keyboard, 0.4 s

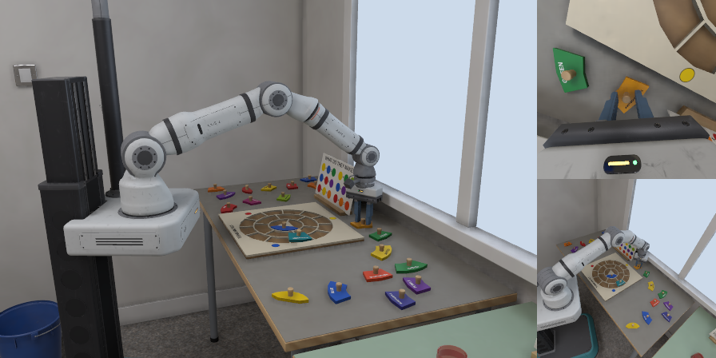R 307 551 1485, -1 100 0, -76 0 65, 30. Base. Camera 575, -1 26 97, 100 2 0

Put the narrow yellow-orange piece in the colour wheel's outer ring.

> x30
